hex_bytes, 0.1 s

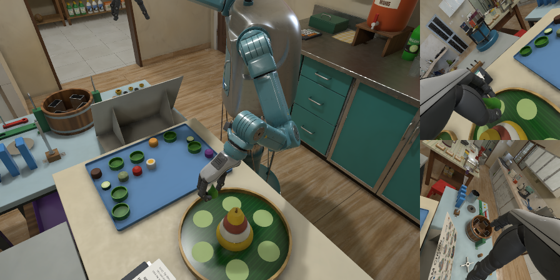R -296 335 1103, 0 100 0, -100 0 -3, 96, tips 15 -12 123, 21 106 124, 4 106 125. L 5 642 523, -1 100 0, 80 1 60, 24, tips 15 -28 124, 21 -66 125, 4 -67 125. Base. Camera 813, 0 65 76, 100 0 0

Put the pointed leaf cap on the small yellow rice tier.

80080080080080080000080080080080080080080080080071485E80B8017F57E7E72800800800800800800800800800800800800
